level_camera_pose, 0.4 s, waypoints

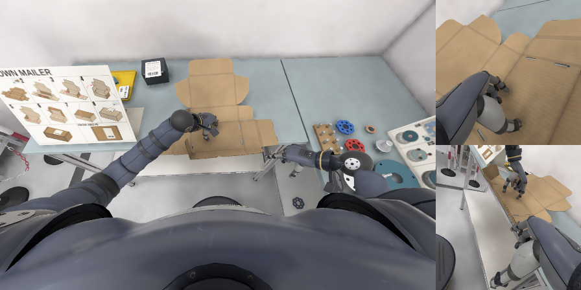R 237 562 186, -25 97 -2, -76 -18 63, 71, tips 15 -12 123, 15 104 124, 6 43 75, -10 40 66, -21 39 60. L -27 581 347, 12 99 -6, -45 0 -89, 39, tips 15 -10 125, 15 -86 126, 6 -44 74, -10 -40 66, -21 -39 59. Base. Head -2 64. Camera 1448, 0 90 44, 100 0 0
R559640297475597498424482563071t500500500i500500500m500500500r500500500l500500500 L493645337512599494455500411039t500500500i500500500m500500500r500500500l500500500 B500500500 E500500

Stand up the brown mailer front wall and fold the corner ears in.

R552640306475597497424483563071i500501500l500500501 L493650336512599494455500411020t502491500i501510499l500500499
